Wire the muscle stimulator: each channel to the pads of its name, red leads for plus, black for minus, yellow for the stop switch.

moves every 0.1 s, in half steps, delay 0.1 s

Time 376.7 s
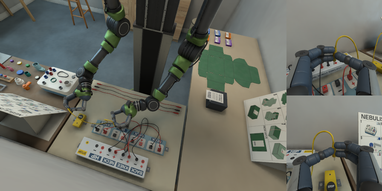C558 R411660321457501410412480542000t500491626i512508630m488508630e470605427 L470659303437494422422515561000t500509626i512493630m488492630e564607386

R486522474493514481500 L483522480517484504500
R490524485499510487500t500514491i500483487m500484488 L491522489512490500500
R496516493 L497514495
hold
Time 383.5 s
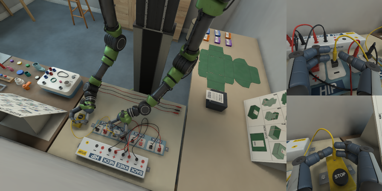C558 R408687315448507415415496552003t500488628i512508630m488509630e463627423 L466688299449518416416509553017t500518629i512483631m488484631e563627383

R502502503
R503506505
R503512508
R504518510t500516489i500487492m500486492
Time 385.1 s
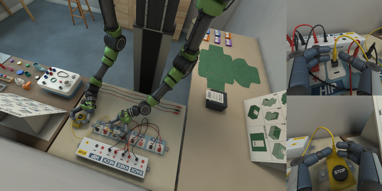C558 R409689316447507415415496552010t500486628i512513630m488513630e463627422 L466688299449518416416509553017t500518629i512483631m488484631e563628383

Rt500499501
Rt500501500
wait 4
R502498503
hold
hold
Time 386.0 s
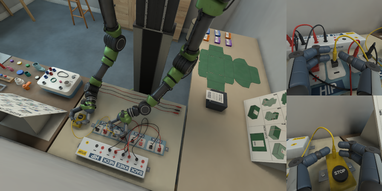C558 R408689316448507415415496552018t500482630i512517631m488517631e463627422 L466688299449518416416509553017t500518629i512483631m488484631e563627383

hold
hold
Lt500496500i500504500m500504500
L500500500t500495500i500505500m500505500
Li500505500m500505500
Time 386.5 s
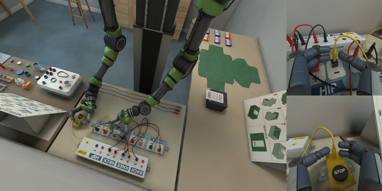C558 R409689316448507415415496552018t500482630i512517631m488517631e463627423 L466688299449518416416509553014t500516629i512485631m488485631e563627383

Lt500495501i500505500m500505500
L501498502t500495501i500505500m500505500
Lt500501500i500503500m500505500
Lt500498499i500502499m500502499
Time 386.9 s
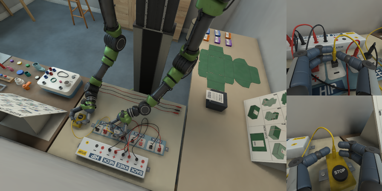C558 R409689316448507415415496552018t500482630i512517631m488517631e463627423 L466688299449518416416509553005t500512631i512489632m488490631e562627383

Lt500495497i500504498m500504498
Lt500492496i500505497m500505497
Lt500492496
R501498502 L501496502
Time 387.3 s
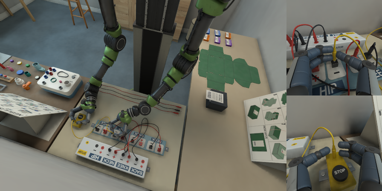C558 R409689316448507415415496552018t500482630i512517631m488517631e463627423 L466688299449518416416509553004t500511630i512490631m488491631e563627383

R503490505 L501486502
R506482510 L501474502
R512464519 L501464502498500504500
R516450525 L501462502496500505500
R518440529 L497450499493500507500
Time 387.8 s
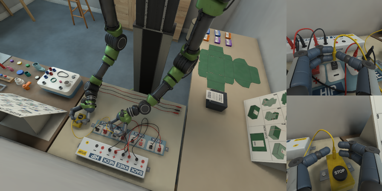C558 R409686317448507415415496552018t500482630i512517631m488517631e465626425 L466685299449517416416509553004t500511630i512490631m488491631e564627385

R518438529 L489438497492502510500
R515448524 L476438492492506510500
R511462517 L459448488494510509500
R505478508 L445460480494514506500
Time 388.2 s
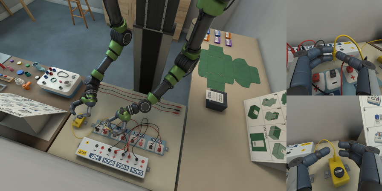C558 R412676322448507415415496552018t500482630i512517631m488517631e472624433 L464676298447511416416507554004t500511630i512490631m488491631e566627386

R502490503 L432470479497516502500
L425480474499518498500
L419488475502518496500
L414494476504518495500
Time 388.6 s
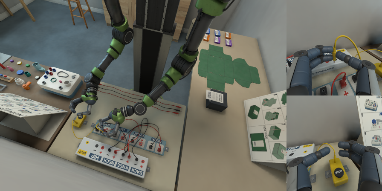C558 R413674323448507415415496552018t500482630i512517631m488517631e474623435 L453670295440508421421506561004t500511630i512490631m488491631e559627380

L414498476506518494500
L420508477506518491500
L429520476507514489500
L446538477510512486500
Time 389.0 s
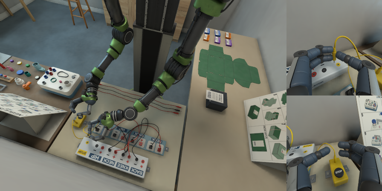C558 R413674323448507415415496552018t500482630i512517631m488517631e474623435 L438670290432512428428507569004t500511630i512490631m488491631e548626370

L464550480514508484500
L481550488513504487500
L492538495510502489500
L499522498
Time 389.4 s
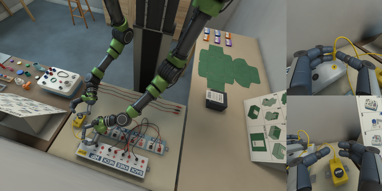C558 R413674322448507415415496552018t500482630i512517631m488517631e474623435 L430678287429522433433508573004t500511630i512490631m488491631e539622362

hold
hold
L501500502
hold
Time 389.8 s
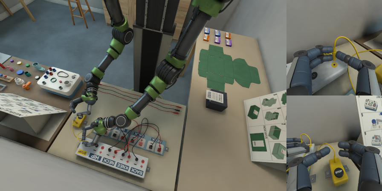C558 R413674323448507415415496552018t500482630i512517631m488517631e474623435 L430681286430526434433508574004t500511630i512490631m488491631e537621360

L502500503498500501500t500492495i500507496m500507496
L506502510492500510500t500485490i500512493m500512493
L512506516485500517500t500479482i500518488m500517488
L512508511485500517500t500479482m500518488
L507508503t500480483
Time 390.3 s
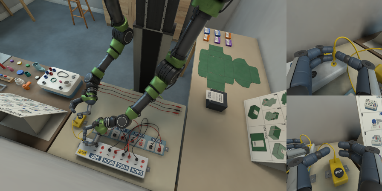C558 R413674323448507415415496552018t500482630i512517631m488517631e474623435 L431681288429520433433508574002t500510629i512490631m488491631e537621360

L500508496t500481485
L498510497t500482487
L499510498
L501510502
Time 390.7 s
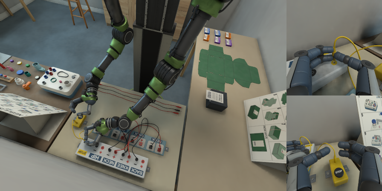C558 R413674323448507415415496552018t500482630i512517631m488517631e474623435 L431683287428515432433508573000t500508626i512490631m488491631e534620358

L502508503
L505510504
L505508504
hold
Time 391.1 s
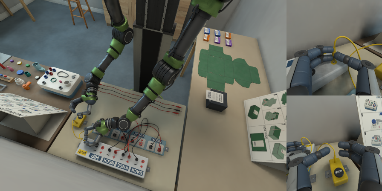C558 R413674323448507415415496552018t500482630i512517631m488517631e474623435 L431684287428515432433508574000t500508626i512491631m488491631e532619356

hold
hold
L502504503t500484489i500515490m500515490
L502500503t500494496i500507495m500507495
L501496502506498501500t500505502i500497499m500496499
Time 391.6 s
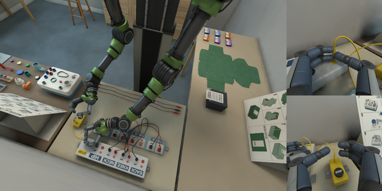C558 R413674323448507415415496552018t500482630i512517631m488517631e474623435 L430684287428516433433508574000t500508626i512491631m488491631e532619356

L503492501511498503500t500510503i500493500m500493500
L503492501511498503500t500511503i500492500m500492500
hold
Lt500503501i500498500m500498500
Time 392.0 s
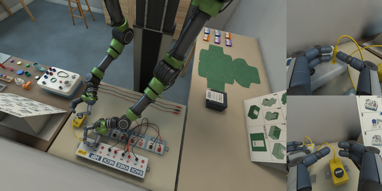C558 R413674322448507415415496552018t500482630i512517631m488517631e474623435 L431684287428519433432504574013t500516629i512485630m488486631e534620358

hold
Lt500499500
hold
hold
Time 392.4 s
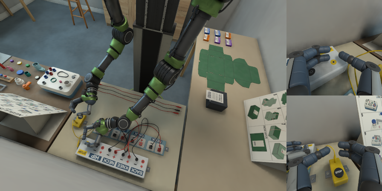C558 R413674323448507415415496552018t500482630i512517631m488517631e474623435 L431683287428519433432504573018t500519630i512483631m488483631e534620358

hold
hold
Rt500499500i500501500m500501500 L501496502
Rt500496500i500504500m500504500 L506486506498500504500
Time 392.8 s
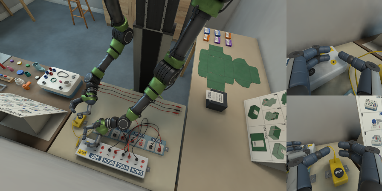C558 R413674323448507415415496552018t500482630i512517631m488517631e474623435 L431683287428519433432504573018t500518630i512483631m488483631e534620358

L513474513494500506500
L527454524493502511500
R503496501 L542436530492504514500
R502490496499496503500 L560426528493504516500
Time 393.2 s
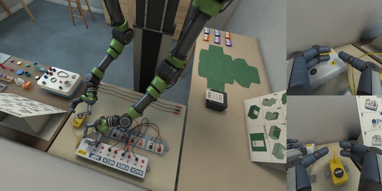C558 R413674322448507415415496552025t500478630i512520631m488520631e474623435 L432680289428516433432503573018t500518630i512483631m488483631e538622361

R501482487500492507500 L577428525495504515500
R501468476502484515500 L592438518499500513500
R499458465504478521500 L602448512501498509500
R501456460507472526500 L606456504505496504500
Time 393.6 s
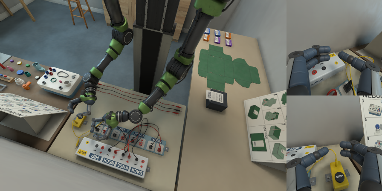C558 R413671321451505413413493549026t500478630i512521631m488521631e473623434 L444668293425508434434499575018t500518630i512483631m488483631e552627373

R501464460513470528500 L609464500506496501500
R504476465517470527500 L608474496511494498500
R503486467519470526500 L611484492513492494500
R504492472520470525500 L610490488517490489500
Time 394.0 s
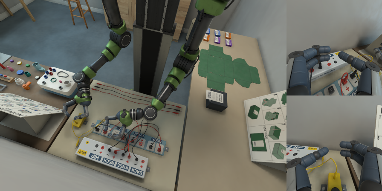C558 R413665313466504406408476532026t500478630i512521631m488521631e471625429 L462661293427510433432496573018t500518630i512483631m488483631e563627384

R504492472523472526500 L612494487519488488500
R502492473525474525500 L613496484520486487500
R504492472526474526500 L613498484520484487500
R503490475526476526500 L613496484521482485500
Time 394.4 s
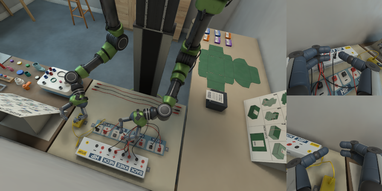C558 R414664307482515403410458510026t500478630i512521631m488521631e466626424 L484660290433524430427492567018t500518630i512483631m488483631e566627393

R504492476526478526500 L613496484523480483500
R504492476526478526500 L613496484524478482500
R504494476526480526500 L612498487524478482500
R505494473526480526500 L607498490526478481500
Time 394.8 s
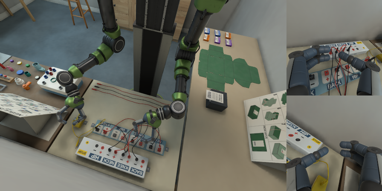C558 R415663303492528404418444490026t500478630i512521631m488521631e461627420 L504660287444540427419492558018t500518630i512483631m488483631e565626400

R502498473529482527500 L603498495528478480500
R504502472530482526500 L593502505529480479500
R503508470530484526500 L584504513531482478500
R503512470532486525500 L577506520531482478500
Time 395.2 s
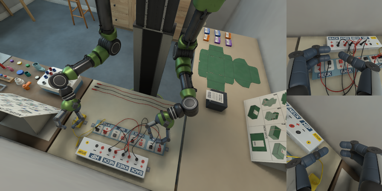C558 R415663298497543410429435472026t500478630i512521631m488521631e456627414 L521661286459558430412493546018t500518630i512483631m488483631e562625403

R503514470533488526500 L572506521531482478500
R503514470535490525500 L568506521532482480500
R504514469536490527500 L562504520531482481500
R503514467536492527500 L551504518524484485500
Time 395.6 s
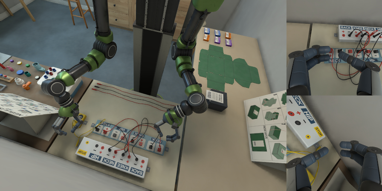C558 R416666293496557418441433456026t500478630i512521631m488521631e451627405 L533663289472573437407496537018t500518630i512483631m488483631e561625404

R503512467536492527500 L536502513516488488500
R503514470535494525500 L521502508510494494500
R502516473534496524500
R504526476534498521500
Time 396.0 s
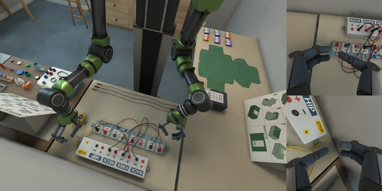C558 R416670287489574433455436437026t500478630i512521631m488521631e447625394 L540664291483582445404500529018t500518630i512483631m488483631e560625403

R504540481537498517500
R506556487540498511500
R504566491540498503500
R504558495533498500500
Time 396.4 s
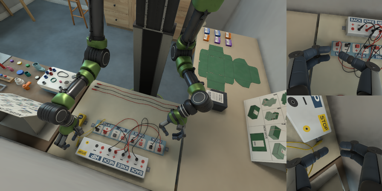C558 R416678284482585451461448424026t500478630i512521631m488521631e446622382 L541664291483582445404500529018t500518630i512483631m488483631e560625402

R502544499523498500500
R503524501513498499500 L499498503
hold
hold
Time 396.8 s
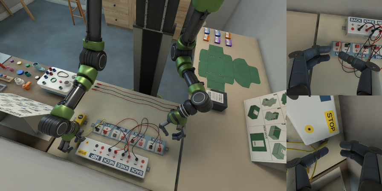C558 R416685284483591462462459417026t500478630i512521631m488521631e444617373 L540664291483582445404500529018t500518630i512483631m488483631e560625402

hold
hold
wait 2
R499514498
R499530494500498500500
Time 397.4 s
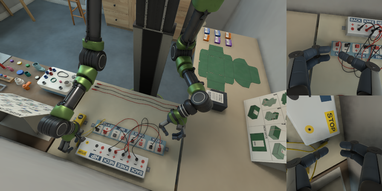C558 R417686284483591463462459417026t500478630i512521631m488521631e443617372 L540664291483582445404500529018t500518630i512483631m488483631e560625403

R496542490500496500500
R495546489500494500500
R497546492
R498544497
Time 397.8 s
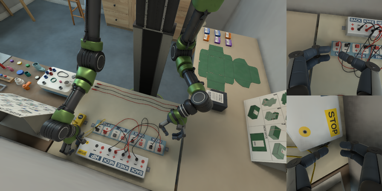C558 R416693282484592463464460416026t500478630i512521631m488521631e442615369 L540663291483582445404500529018t500518630i512483631m488483631e560625403

R494530501
R489516505
R484508508
R479506511
